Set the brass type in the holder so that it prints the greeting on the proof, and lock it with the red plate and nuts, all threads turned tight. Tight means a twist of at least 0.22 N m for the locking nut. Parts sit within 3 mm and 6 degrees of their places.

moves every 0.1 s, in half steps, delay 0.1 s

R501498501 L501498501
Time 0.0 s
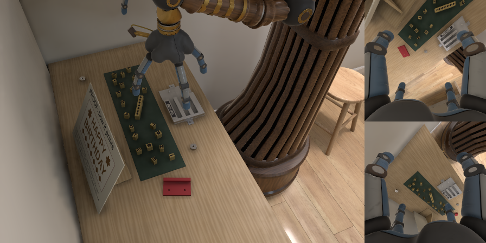C552 R470683544500600500542500409195t500390679i609500679m500609679r391500679e571620521 L492674428500600500458500591195t500610679i610500679m500390679r390500679e585636466

B501503500
B504511500
R503500500 B509522500
B513532500
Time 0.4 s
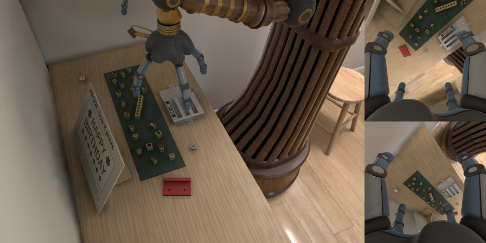C552 R470683542500600500542499409195t500390679i609500679m500609679r391500679e571620518 L493674426500600500458500591195t500610679i610500679m500390679r390500679e585636464

B517541500
B519549500
B521553500
B522555500
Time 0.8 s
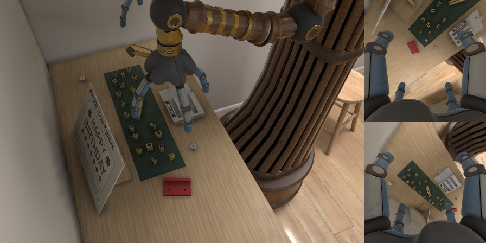C552 R471683517500600500542500409195t500390679i609500679m500609679r391500679e573620493 L494674400500600500458500591195t500610679i610500679m500390679r390500679e586636439

B522555500
B521553499
B519548499
B516541500
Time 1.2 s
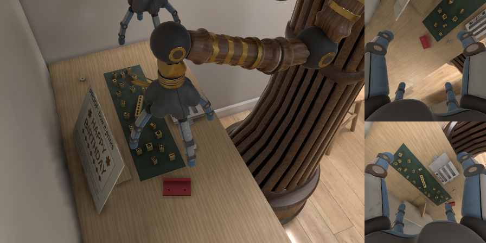C552 R473683492500600500542500409195t500390679i609500679m500609679r391500679e574620469 L495674375500600501458500591195t500610679i610500679m500390679r390500679e587636414

B513533501
B509523500
L502496510 B505512500
hold
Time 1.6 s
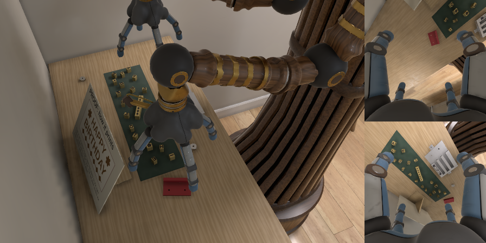C552 R474683481500600501542500409195t500390679i609500679m500609679r391500679e575620458 L496674364500600501458499591195t500610679i610500679m500390679r390500679e588636403

hold
hold
hold
hold
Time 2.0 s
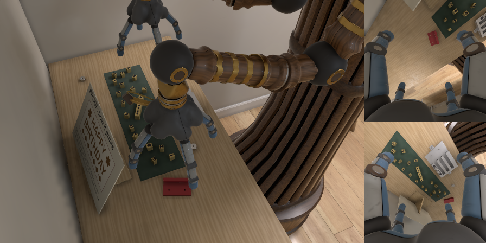C552 R473683482500600500542500409195t500390679i609500679m500609679r391500679e575620458 L496674366500600500458500591195t500610679i610500679m500390679r390500679e588636403

hold
hold
hold
hold
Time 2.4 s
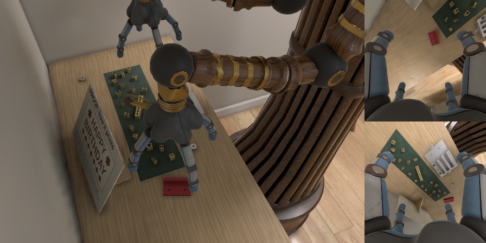C552 R473683481500600500542500409195t500390679i609500679m500609679r391500679e575620457 L496674364500600500458500591195t500610679i610500679m500390679r390500679e588636402

hold
Ri503500499r497500499
Ri512500495r488500495
Ri521500490r479500490
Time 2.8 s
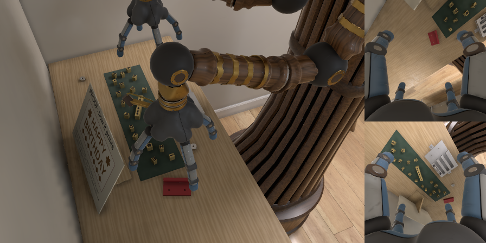C552 R473683481500600500542500409195t500390679i613500678m500609679r387500678e575620457 L496674365500600500458500591195t500610679i610500679m500390679r390500679e588636402

Ri528500484r472500484
hold
Ri515500489r485500489
Ri509500493r491500493
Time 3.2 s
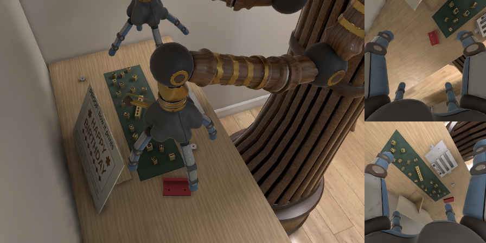C552 R473683481500600500542500409195t500390679i639500663m500609679r361500663e575620457 L496674365500600500458500591195t500610679i610500679m500390679r390500679e588636402

hold
hold
R500482500500506500500t500505500m500495500 L517506508t500494500i494500500m500506500r506500500
R494464497500518500500t500511500m500489500 L536516514t500489500i489500500m500511500r511500500
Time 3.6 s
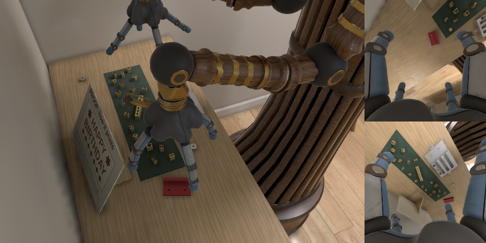C552 R473683481500600500542500409195t500391679i645500659m500609679r355500659e575620457 L496674365500600500458500591195t500610679i610500679m500390679r390500679e588636402

R483454489500550500500t500512500m500489500 L566530525t500489500i488500500m500512500r512500500
R469450480500582500500t500509500m500489500e446428426 L591538537t500491500i489500500m500511500r511500500
R462460476500598500500t500506500m500489500e440414421 L605542542t500494500i489500500m500511500r511500500
R461476475500604500500t500505500m500489500e442416433 L608542542t500495500i489500500m500511500r511500500
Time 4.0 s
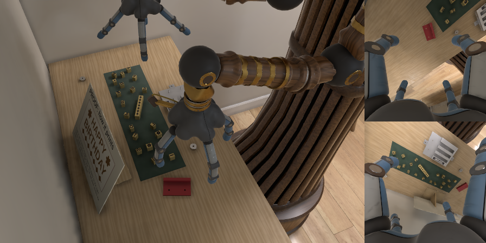C552 R467672477501600499487499401168t500405679i645500659m500593679r355500659e565606443 L515682372500600500458500591168t500595679i593500679m500407679r407500679e608642410

R461488478501600501500t500505500m500489500e447426449 L608538542t500494500i489500500m500511500r511500500
R461496478501596501500t500507500m500489500e453432460 L602532542t500493500i489500500m500511500r511500500
R464498478500594500500t500508500m500489500e453438468 L602526542t500492500i489500500m500511500r511500500
R465498479500594500500t500508500m500489500e453440474 L602524542t500492500i489500500m500511500r511500500
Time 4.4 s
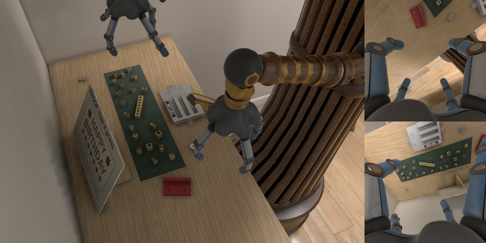C552 R459671472501600500428500430149t500412679i645500659m500581679r355500659e557594435 L535689379499600500458500591149t500588679i581500679m500419679r419500679e627644416

R464498480501594501500t500508500m500489500e457444479 L602522542t500491500i488500500m500512500r512500500
R464498480501592501500t500508500m500489500e458448484 L601518541t500491500i488500500m500512500r512500500
R465498479500590503500t500508500m500488500e458454489 L601516541t500491500i488500500m500512500r512500500
R465498479500590503500t500508500m500488500e461458492 L600514539t500491500i488500500m500512500r512500500
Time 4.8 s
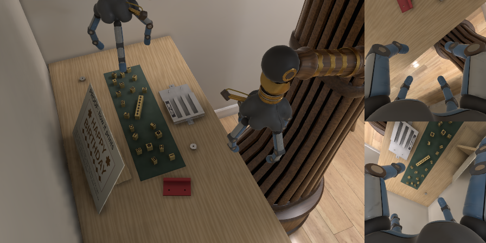C552 R451671467501600500400501495126t500422679i645500659m500568679r355500659e547581430 L557694388500600500458500591124t500577679i567500679m500433679r433500679e651641425

R467498480500588500500t500508500m500488500e460460496 L597512539t500490500i488500500m500512500r512500500
R468500482500586500500t500510500m500487500e460464499 L597508539t500488500i488500500m500512500r512500500
R467498480499586501500t500511500m500487500e465466500 L597506539t500488500i487500500m500513500r513500500
R467498480499586501500t500512500m500487495e465470503 L597506539500502500500t500488500i487500500m500513500r513500500
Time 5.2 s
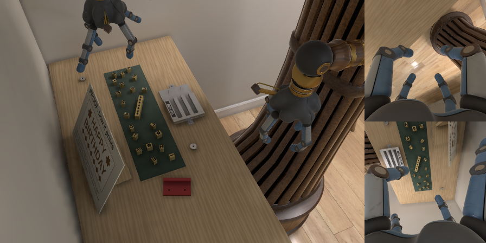C552 R443671462501600500419501559100t500434679i645500659m500553679r355500659e538572429 L579696396500600500458500591096t500563679i553500679m500447679r447500679e674633433

R468498482500586500500t500512499m500487489e465474506 L592502538t500487500i487500500m500513500r513500500
R467498483501584501500t500513500m500489488e466478507 L587500536t500487500i487500500m500513500r513500500
R467498480500584503500t500513498m500489489e465470506 L577502532t500487500i487500500m500513500r513500500
R468498482499584501500t500512493m500489493e462468509 L555500523t500487499i488500499m500512499r512500499
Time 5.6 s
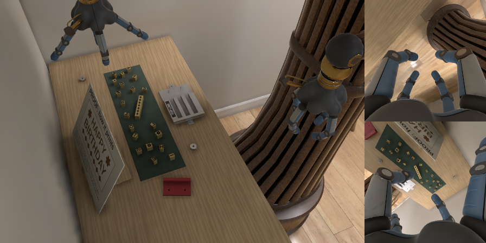C552 R436671457500600500472500596068t500449679i645500659m500537668r355500659e531566430 L598697404499600500458500591064t500547679i537500679m500463679r463500679e694619441

R468498482499582501500t500512488m500489496e466474510 L536500517t500487499i493500499m500507499r507500499
R471498484500572500500t500511487m500490499 L520500510t500487500i495500500m500505500r505500500
R478498488500558500500t500512491m500493500 Lt500500499i498500499m500502499r502500499
R488498495499534501500t500509496m500495500 L503498503t500496497i489500495m500512495r512500495
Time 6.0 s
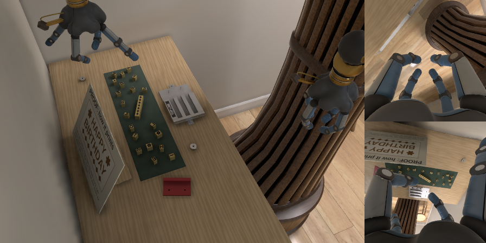C552 R429671453501600500535500594036t500467664i645500659m500523663r355500659e522560432 L605697407500600500458500591039t500531679i527500679m500473679r472500679e702611444

R497498500499512501500t500507499m500495500 Lt500496500i499500500m500501500r501500500
Rt500504500 Lt500494499i494500498m500506498r506500498
Rt500504500 Lt500490496i487500493m500513493r513500493
Rt500504499 Lt500502501i504500502m500496502r496500502
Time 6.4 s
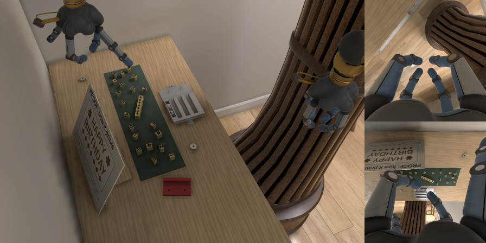C552 R428671452500600500540500592024t500475663i645500659m500519663r355500659e522560432 L605697407500600500458500591024t500525676i519500675m500481675r481500675e702611444

Rt500506499 Lt500502502i504500502m500496502r496500502
Rt500505500 Lt500497499i497500499m500502499r502500499
R500500506t500502499i501500499m500496498r499500499 Lt500500501i506500502m500494502r494500502
Rt500501500m500500499 L502498504i506500503
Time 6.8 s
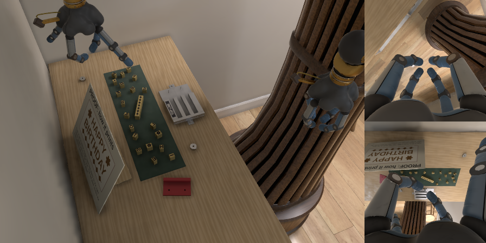C552 R428671452500600500540500592018t500480663i645500659m500518663r355500659e522560432 L605697407500600500458500591023t500524676i519500675m500481675r481500675e702611444

Rt500501500i502500498r498500498 Lr492500504
R503498503 Lt500501501i503500501m500497501
Rm500501501
hold
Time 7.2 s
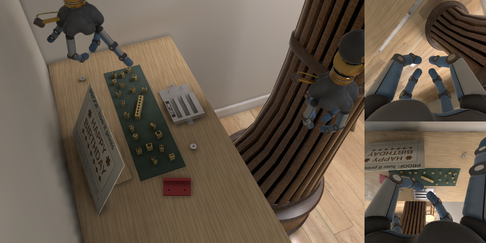C552 R428671452500600500540500592017t500481663i644500659m500518662r356500659e522560432 L605697407500600500458500591034t500527679i526500679m500473678r473500679e702611444

Re510530504
Re520556508
Re522564512
Re521564516
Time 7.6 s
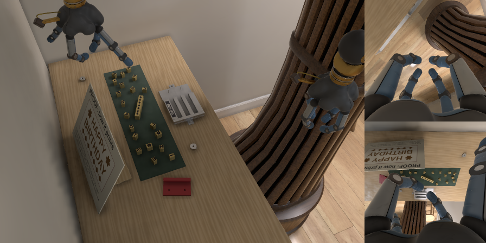C552 R428671452500600500540500592018t500481663i644500659m500519663r356500659e526570433 L605697407500600500458500591034t500527679i527500679m500473678r473500679e702611444

Re519564520
Re514560523
Re514560526
Re511560529
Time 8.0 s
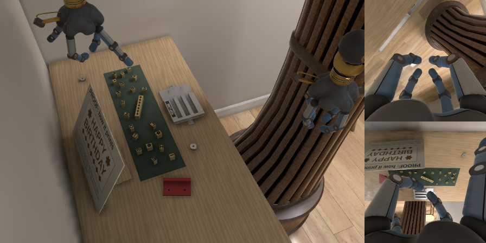C552 R428671452500600500540500592018t500481663i644500659m500519663r356500659e529580437 L606697407500600500458500591034t500527679i527500679m500473678r473500679e702611444

Re509556532
Re507554534
Re505552537
Re503550538
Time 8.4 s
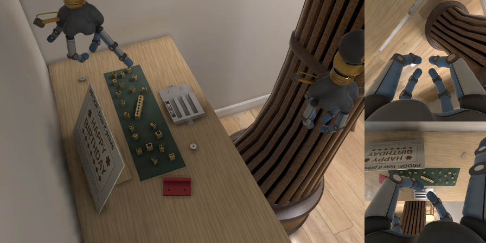C552 R428671452500600500540500592018t500481663i644500659m500519663r356500659e532593443 L605697407500600500458500591034t500527679i527500679m500473678r473500679e702611444

Re499546540
Re498544541
Re496540543
Re495538544
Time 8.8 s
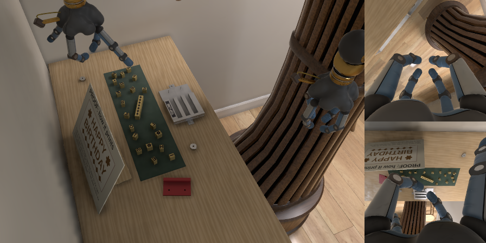C552 R428671452500600500539500592018t500481663i644500659m500519663r356500659e532603452 L605697407500600500458500591034t500527679i527500679m500473678r473500679e702611444

Re493534543
Re493532543
Re491530543
Re491528543
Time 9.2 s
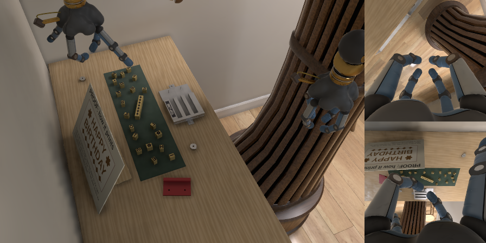C552 R428671452500600500539500592018t500481663i644500659m500519663r356500659e531611461 L605697407500600500458500591034t500527679i527500679m500473678r473500679e702611444

Re488524543
Re488522543
Re488520540
Re488518540
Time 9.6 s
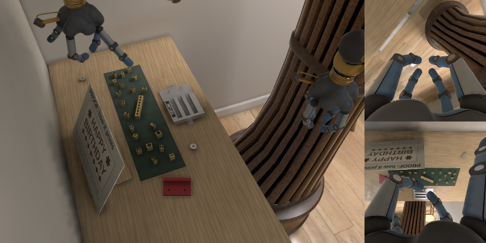C552 R428671453500600500540500592018t500481663i644500659m500519663r356500659e529617470 L605697407500600500458500591034t500527679i527500679m500473678r473500679e702611444

Re488514540
Re486512539
Re485512538
Re485510538
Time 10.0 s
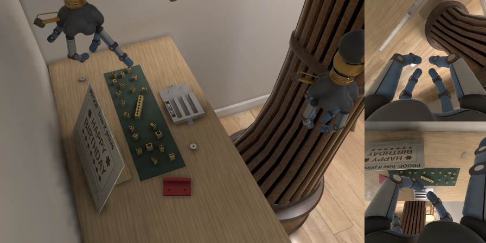C552 R428671453500600500540500592018t500481663i644500659m500519663r356500659e527621479 L605697407500600500458500591034t500527679i527500679m500473678r473500679e702611444

Re486508536
Re486506533
hold
hold
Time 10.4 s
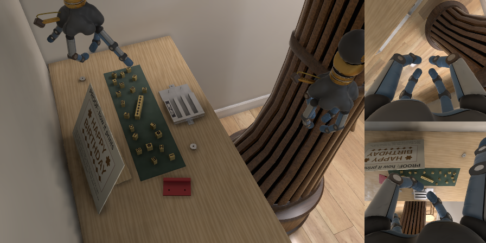C552 R428671453500600500540500592018t500481663i644500659m500519663r356500659e524623487 L605697407500600500458500591034t500527679i527500679m500473678r473500679e702611444

R503498500
hold
hold
R509508511
R517518523
